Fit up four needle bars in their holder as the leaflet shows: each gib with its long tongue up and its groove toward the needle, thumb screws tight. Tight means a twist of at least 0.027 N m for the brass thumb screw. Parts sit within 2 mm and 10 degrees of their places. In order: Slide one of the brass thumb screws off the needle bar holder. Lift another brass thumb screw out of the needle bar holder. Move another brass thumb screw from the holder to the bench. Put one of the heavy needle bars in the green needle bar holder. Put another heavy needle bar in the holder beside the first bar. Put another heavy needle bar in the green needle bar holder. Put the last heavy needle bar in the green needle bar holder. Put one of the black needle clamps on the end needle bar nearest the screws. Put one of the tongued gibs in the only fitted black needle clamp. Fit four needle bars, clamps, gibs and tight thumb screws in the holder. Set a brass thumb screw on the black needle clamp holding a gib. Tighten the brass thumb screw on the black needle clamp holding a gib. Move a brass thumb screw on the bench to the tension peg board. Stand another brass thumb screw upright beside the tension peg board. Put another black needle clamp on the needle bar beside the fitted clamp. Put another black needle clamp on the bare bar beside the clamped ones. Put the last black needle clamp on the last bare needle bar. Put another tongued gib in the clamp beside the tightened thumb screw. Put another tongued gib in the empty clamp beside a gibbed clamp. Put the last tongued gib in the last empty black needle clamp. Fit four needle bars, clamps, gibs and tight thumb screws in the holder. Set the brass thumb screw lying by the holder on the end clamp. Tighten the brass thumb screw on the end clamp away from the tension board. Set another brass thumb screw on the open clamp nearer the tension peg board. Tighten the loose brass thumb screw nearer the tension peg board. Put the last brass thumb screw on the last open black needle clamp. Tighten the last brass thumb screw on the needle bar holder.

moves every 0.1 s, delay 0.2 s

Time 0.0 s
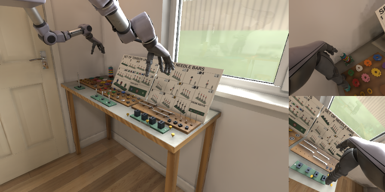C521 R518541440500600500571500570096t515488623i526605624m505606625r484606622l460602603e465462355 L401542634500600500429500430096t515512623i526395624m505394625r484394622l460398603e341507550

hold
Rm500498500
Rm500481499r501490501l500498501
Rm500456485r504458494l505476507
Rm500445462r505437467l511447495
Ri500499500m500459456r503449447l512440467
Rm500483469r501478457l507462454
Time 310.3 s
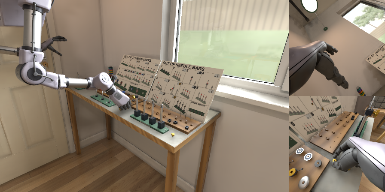C521 R478604483513583554582521448003t515533625i522559626m505543574r489540566l473538559e386540422 L353526572573537557462592489096t515512623i526395624m505394625r484394622l460398603e255509488

hold
Rt500503500i500498500
Rt500506500i500495500
Rt500506500
Rt500506500i500494500
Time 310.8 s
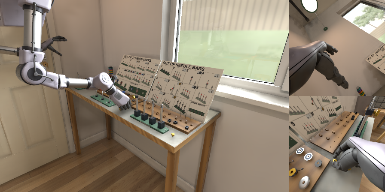C521 R478604483513583554582521448002t515534625i521559626m505543574r489540566l473538559e386540423 L353526572573537557462592489096t515512623i526395624m505394625r484394622l460398603e255509488

Rt500502500i500494500
Rt500505498i499495498r500500499
Rt501506497m500500497r500500497l500500498
hold
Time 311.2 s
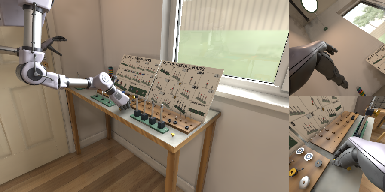C521 R478604483513583554582521448000t515538625i521554627m505543574r489540566l473538559e386540423 L353526572573537557462592489096t515512623i526395624m505394625r484394622l460398603e255509488

Rt501505498m500500497r500500497l500500497
Rt501504499m500500497r500500497
R500498500
R500496500r500501498l500501499
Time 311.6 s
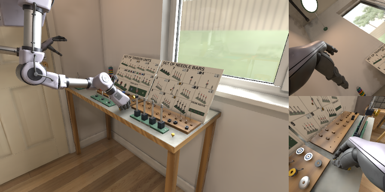C521 R478604483513583554582521448000t515540624i521554626m505544571r489540563l473538557e386540423 L353526572573537557462592489096t515512623i526395624m505394625r484394622l460398603e255509488

R499492500497498498500
R498490500493495496500
R495489501488491492500
R493489502484487489500
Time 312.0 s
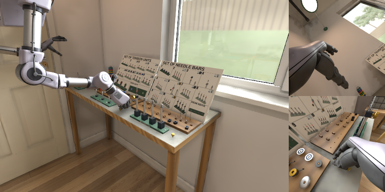C521 R478602483514584553583520448000t515540624i521554626m505544569r488541561l473538556e386540422 L353526572573537557462592489096t515512623i526395624m505394625r484394622l460398603e255509488

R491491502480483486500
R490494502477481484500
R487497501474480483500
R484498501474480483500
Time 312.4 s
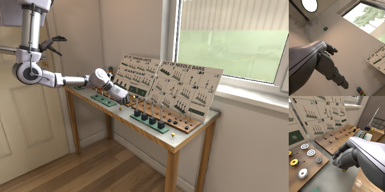C521 R475598483518591536592497462000t515540624i521554626m505544569r488541560l473539555e380540425 L353526572573537557462592489096t515512623i526395624m505394625r484394622l460398603e255509488

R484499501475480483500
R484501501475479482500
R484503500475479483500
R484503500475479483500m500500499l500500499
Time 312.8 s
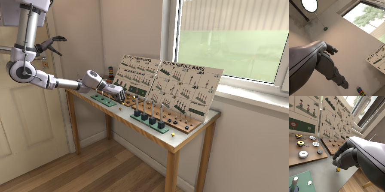C521 R470597482534594508594466496000t515540624i521554626m505544569r488541560l473539555e373538426 L353526572573537557462592489096t515512623i526395624m505394625r484394622l460398603e255509488

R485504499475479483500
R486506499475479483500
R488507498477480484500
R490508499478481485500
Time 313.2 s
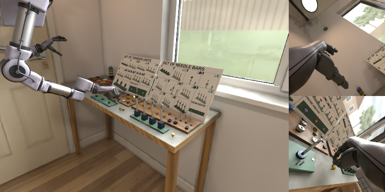C521 R464597482557581487578451540000t515541624i521552625m505544568r488541560l473539555e370536422 L353526572573537557462592489096t515512623i526395624m505394625r484394622l460398603e255509488

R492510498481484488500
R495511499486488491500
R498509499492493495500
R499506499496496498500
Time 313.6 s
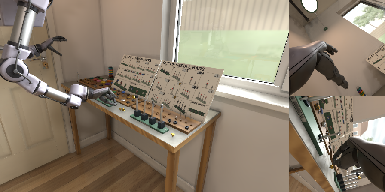C521 R460600482577561481553456573000t515541624i521552625m505544568r488541560l473539554e373535416 L353526572573537557462592489096t515512623i526395624m505394625r484394622l460398603e255509488

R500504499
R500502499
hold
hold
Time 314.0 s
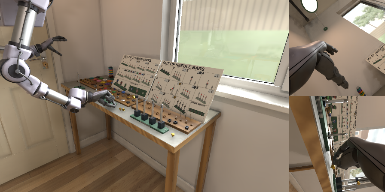C521 R459602481581556482545460580000t515541624i521552625m505544568r488541560l473539554e375536415 L353526572573537557462592489096t515512623i526395624m505394625r484394622l460398603e255509488

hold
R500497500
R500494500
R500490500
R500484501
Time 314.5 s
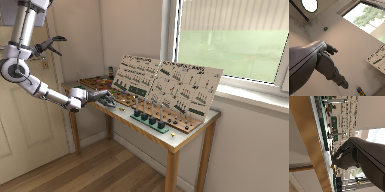C521 R460601481581556482545460580000t515541624i521552625m505544568r488541560l473539554e375536415 L353526572573537557462592489096t515512623i526395624m505394625r484394622l460398603e255509488

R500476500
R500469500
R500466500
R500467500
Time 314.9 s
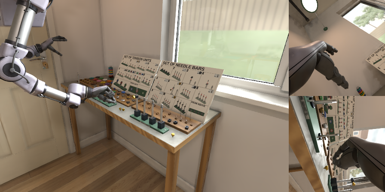C521 R459594481581556482545460580000t515541624i521552625m505544568r488541560l473539554e372534413 L353526572573537557462592489096t515512623i526395624m505394625r484394622l460398603e255509488

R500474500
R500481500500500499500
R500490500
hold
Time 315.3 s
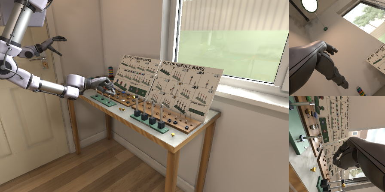C521 R459581481581556482545460580000t515541624i521552625m505544568r488541560l473539554e367531410 L353526572573537557462592489096t515512623i526395624m505394625r484394622l460398603e255509488

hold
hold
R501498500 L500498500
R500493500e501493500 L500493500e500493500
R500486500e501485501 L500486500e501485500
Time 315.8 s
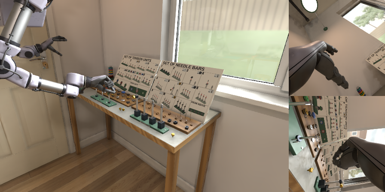C521 R459580481581556482545460580000t515541624i521552625m505544568r488541560l473539554e366530410 L353526572573537557462592489096t515512623i526395624m505394625r484394622l460398603e255509488

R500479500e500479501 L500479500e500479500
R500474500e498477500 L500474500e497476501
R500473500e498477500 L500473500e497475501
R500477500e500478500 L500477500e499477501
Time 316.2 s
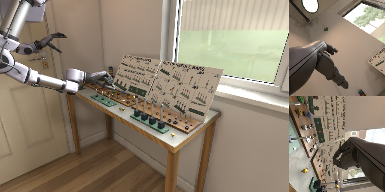C521 R460573481581556482545460580000t515541624i521552625m505544568r488541560l473539554e366525410 L353519572573537557462592489096t515512623i526395624m505394625r484394622l460398603e255503488

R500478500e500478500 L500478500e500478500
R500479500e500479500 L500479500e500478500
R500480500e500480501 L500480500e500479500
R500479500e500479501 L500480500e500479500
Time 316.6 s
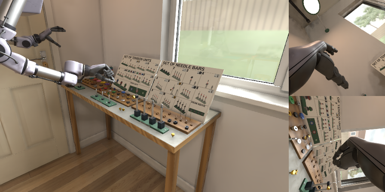C521 R459563481581556482545460580000t515541624i521552625m505544568r488541560l473539554e365515410 L353509572573537557462592489096t515512623i526395624m505394625r484394622l460398603e254493488

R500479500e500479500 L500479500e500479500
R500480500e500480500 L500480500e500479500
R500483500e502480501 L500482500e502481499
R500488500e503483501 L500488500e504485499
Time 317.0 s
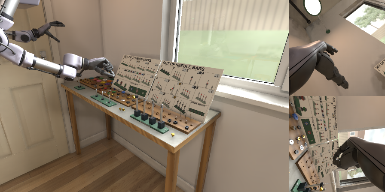C521 R459554481581556482545460580000t515541624i521552625m505544568r488541560l473539554e365507410 L353500572573537557462592489096t515512623i526395624m505394625r484394622l460398603e254485488

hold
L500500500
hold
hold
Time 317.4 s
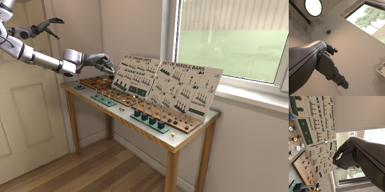C521 R459550481581556482545460580000t515541624i521552625m505544568r488541560l473539554e366500410 L353497572573537557462592489096t515512623i526395624m505394625r484394622l460398603e255479488

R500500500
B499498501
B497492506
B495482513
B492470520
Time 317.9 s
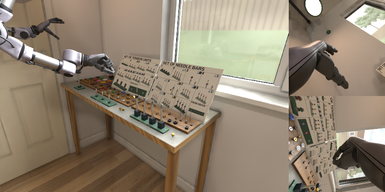C521 R460550481581556482545460580000t515541624i521552625m505544568r488541560l473539554e366500410 L352496572573537557462592489096t515512623i526395624m505394625r484394622l460398603e255479487

B489459527
B487450533
B486442538
B485438541
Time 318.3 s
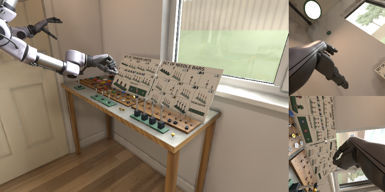C521 R466550476582556487540460583000t515541624i521552625m505544568r488541560l473539554e376500401 L354496560570537562463592487096t515512623i526395624m505394625r484394622l460398603e260479473

B484434543
B484433544
B484434543
B485437542
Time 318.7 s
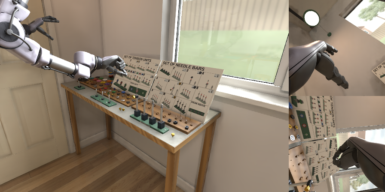C521 R481550468583556497530460587000t515541624i521552625m505544568r488541560l473539554e399500383 L359496537562537569465592482096t515512623i526395624m505394625r484394622l460398603e276479441

B486442539
B487450533
B489458528
B492468521
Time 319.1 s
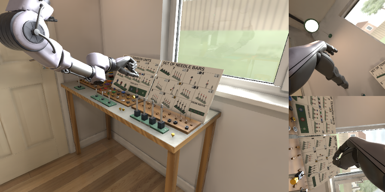C521 R496550461583556507519460590000t515541624i521552625m505544568r488541560l473539554e425500367 L367497516553537576467592478096t515512623i526395624m505394625r484394622l460398603e297479409

B495479514
B497491506
hold
hold
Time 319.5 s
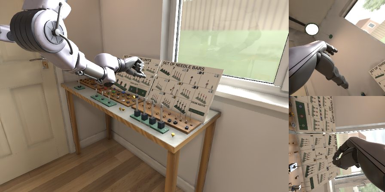C521 R504550459582556512514460591000t515541624i521552625m505544568r488541560l473539554e441500360 L371497506548537579468592476096t515512623i526395624m505394625r484394622l460398603e309479394

hold
hold
hold
R502500499501501504500
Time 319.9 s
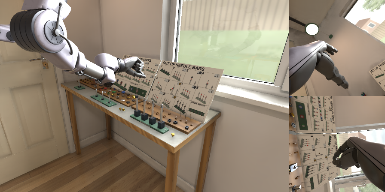C521 R503550459582556512514460591000t515541624i521552625m505544568r488541560l473539554e441500360 L371496507549537579468592476096t515512623i526395624m505394625r484394622l460398603e310479393

R506499497501503509500t500499500i500501500m500500501r500500501l500500501
R513499493502506517500t500492501i501508501m500500504r500499503l500499503
R521500490503508523500t500486501i501513501m500500506r500499505l500499504
R527504486504509525500t500486500i501513500m500500505l500499504
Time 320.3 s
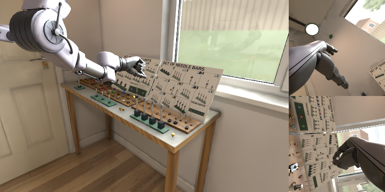C521 R505550458577563510520460590000t515541624i521553625m505544568r488541561l473539555e441500359 L371496506549537579468592476096t515512623i526395624m505394625r484394622l460398603e310479393

R532508483504509526500i501508500r500500503
R535513481504509527500t500496500
R542522477504510530500
R546533475504511532500
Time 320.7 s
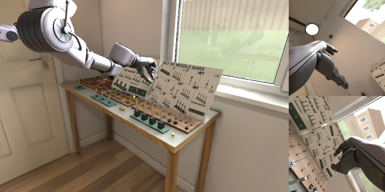C521 R515554452550586508544467583014t515526624i522567625m505543574r489540566l473537559e447500357 L371496506549537579468592476096t515512623i526395624m505394625r484394622l460398603e309479393

R543544476503511531500
R536551480503510528500
R528556484503508523500
R520555489502507518500
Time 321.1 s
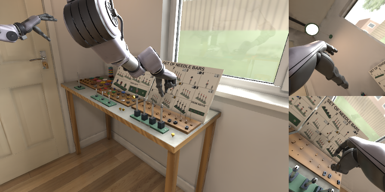C521 R531570442509599510566487574015t515525625i522567626m505543574r489540566l473537560e475495351 L371497506549537579468592476096t515512623i526395624m505394625r484394622l460398603e309479393

R511548494501505512500
R506538497501503507500
R503525498500502503500
R500513499
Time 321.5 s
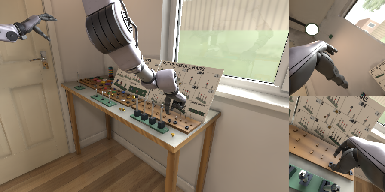C521 R538591438486598514574501568015t515525625i522567626m505543574r489540566l473537560e483499360 L371496507548537579468592476096t515512623i526395624m505394625r484394622l460398603e310479393

R500505500
R500501500500500500500
R500500500
hold
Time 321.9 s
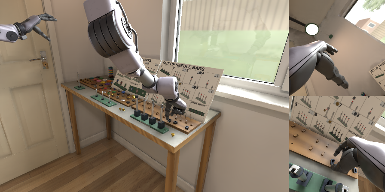C521 R538596438485598514574502567015t515525625i522567626m505543574r489540566l473537560e482502365 L371496506548537579468592476096t515512623i526395624m505394625r484394622l460398603e310479393

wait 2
R500502500
R500505500
R500508500
R499509501
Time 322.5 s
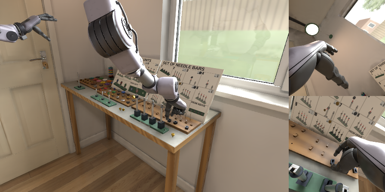C521 R538597437485598514574502567015t515525625i522567626m505543574r489540566l473537560e482502366 L371496506549537579468592476096t515512623i526395624m505394625r484394622l460398603e310479393

R499509501
R500507500
R501505500
R501503500
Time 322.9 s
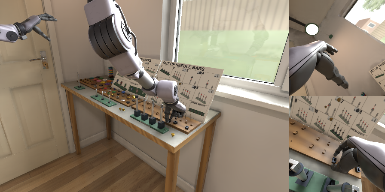C521 R537601438485598514574502567015t515525625i522567626m505543574r489540566l473537560e482503368 L371496506548537579468592476096t515512623i526395624m505394625r484394622l460398603e310479393

hold
hold
hold
Rt500505500i500496500
Rt500507500i500495500
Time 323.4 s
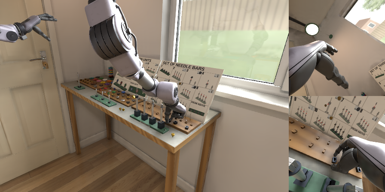C521 R538602438485598514574502567015t515525625i522567626m505543574r489540566l473537560e482504370 L371496506548537579468592476096t515512623i526395624m505394625r484394622l460398603e310479393

Ri500495500
Rt500503499i500497499
Rt500506498i499493498m500500499r500500498l500500499
Rt501510497i499490497m500500497r500500497l500500497
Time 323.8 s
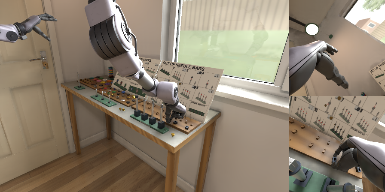C521 R538601438485598514574502567007t515531625i522563626m505543574r489540566l473537560e482504370 L371496506549537579468592476096t515512623i526395624m505394625r484394622l460398603e310479393

hold
R500500500m500500497r500500497l500500497
Rt502510497m500500497r500500497l500500498
Ri499492497m500500497l500500498
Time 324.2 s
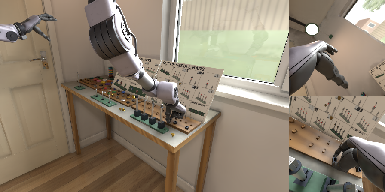C521 R538602438485598514574502567004t514532624i522560625m505543571r489540563l473537557e482504370 L371496506549537579468592476096t515512623i526395624m505394625r484394622l460398603e310479393

Rm500500497r500500497l500500498
R500499500t502510497i499491497m500500497l500501498
R500497500t502511497m500500497r500501497l500501498
R500492501m500500497r500501497l500501498
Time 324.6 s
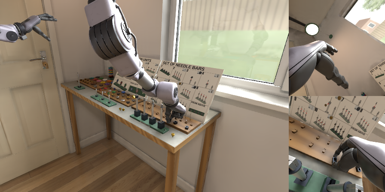C521 R538602437485598514574502567004t514533624i522560625m505544568r489541560l473537554e482504370 L371496506549537579468592476096t515512623i526395624m505394625r484394622l460398603e310479393

R500485501
R498475501i499490497m500501498r500501498l500501499
R495464500500501500500
R488455501500502501500
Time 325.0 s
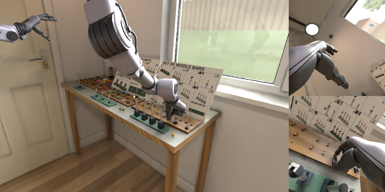C521 R537597438485598514574502567004t514533624i522561625m505544564r488542556l473539552e482503367 L371496507549537579468592476096t515512623i526395624m505394625r484394622l460398603e310479393

R481449503500503501500t502508498i499491497m500501499r500501500l500501499
R472450504500504500500
R462456506500505500500t502507498i499492497
R455469507500506500500t503507498
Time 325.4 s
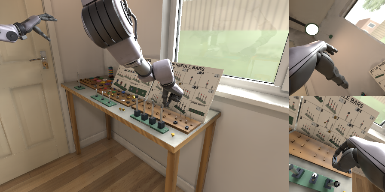C521 R532578439485598514577502564004t514533624i522561625m505545563r488543556l472540551e483495354 L371496506549537579468592476096t515512623i526395624m505394625r484394622l460398603e310479393

R451483508501507501500i500493498
R456497507501506501500
R465506506500505501500t502509497i500492497
R477510504500503500500t501509498i499491497
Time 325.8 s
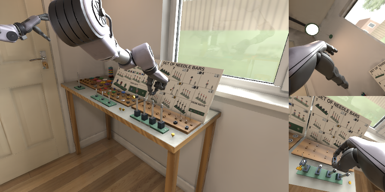C521 R513566442487598516582502557005t515533624i522561625m505545563r488543556l472540551e469494349 L371496506548537579468592476096t515512623i526395624m505394625r484394622l460398603e310479393

R488510502500502500500t501508498
R496507500t501509498i499490497
hold
Rt502509498i499491497
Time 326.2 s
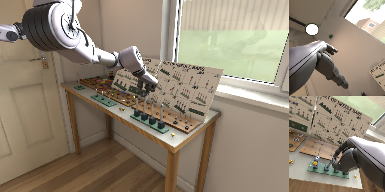C521 R505570443488598516585502553005t515533624i522561625m505545563r488543556l472540551e452498354 L371496506548537579468592476096t515512623i526395624m505394625r484394622l460398603e310479393

R500500500t503508498i500492497
Rt503507498i500494498
Rt502506498m500499501
Ri499495498r500499501l500500501
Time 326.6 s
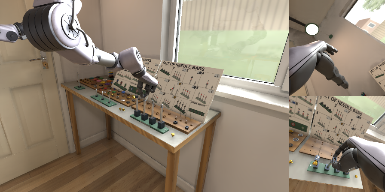C521 R505570443488598517585502553005t515533624i522560625m505545563r488543556l472540551e452499354 L371496506548537579468592476096t515512623i526395624m505394625r484394622l460398603e310479393

R500501500500501500500
R500502501500503499500t501508498i499492498
R500503501501503499500t501510498i499490497
Rr500501499
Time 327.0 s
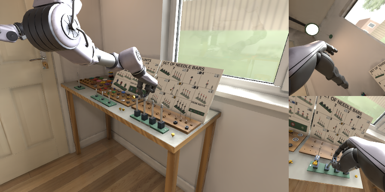C521 R505571443488598517585502552005t515533624i522561625m505544563r488542557l472540552e452499354 L371496506549537579468592476096t515512623i526395624m505394625r484394622l460398603e310479393

Rt502510497m500501499l500500499
Rt502508498i499491497
Rt502506498i499493498
Rt502504499i499495498m500499502r500499501l500500501
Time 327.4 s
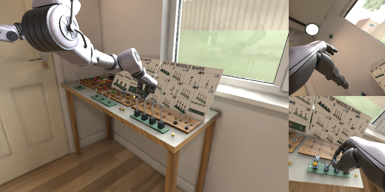C521 R505571444489598518586501550004t514533624i522561625m505545563r488543556l472540551e451499355 L371496506549537579468592476096t515512623i526395624m505394625r484394622l460398603e310479393

R501501500t502504499m500499503r500499502l500499502
R501502500t502504499i500496499m500499503r500499503
R500503500t501506498i499494498l500499502
Rt501508498i499493498r500500501l500500501
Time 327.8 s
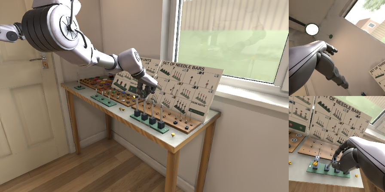C521 R505572443489598518586501550005t515532624i522561625m505544565r488542557l472539552e451499355 L371496506549537579468592476096t515512623i526395624m505394625r484394622l460398603e310479393

Rm500500499r500500499l500501499
Ri499491497m500501498
Rt502508498r500501498l500501498
Ri499492497m500501498
R500501500t502507498i499493498m500500499
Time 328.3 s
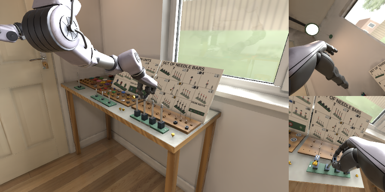C521 R505572443489598518586501550004t515533624i522561625m505544565r488542558l472540552e451499355 L371496506549537579468592476096t515512623i526395624m505394625r484394622l460398603e310479393

R500502500
R500504500
R500505500
R500506500
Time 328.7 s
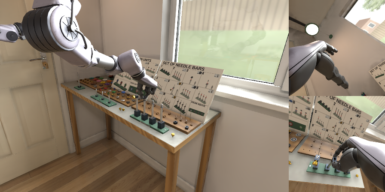C521 R505573444489598518586501550005t515533624i522561625m505545563r488543557l472540551e451499355 L371496506549537579468592476096t515512623i526395624m505394625r484394622l460398603e310479393

R500505500m500500501
Rt501506499l500499501
Ri499493498r500499501
hold
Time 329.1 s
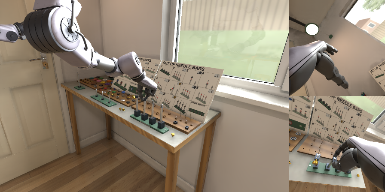C521 R505575444489598518586501550005t515533624i522561625m505545564r488543556l472540551e451500356 L371496506548537579468592476096t515512623i526395624m505394625r484394622l460398603e310479393

Rt501506498i499495498m500499501
Rt501504499i499496499m500499502r500500501l500500501
Rt501502499i500498499m500500501
Rt500500501i500499500m500501499r500500499l500500499
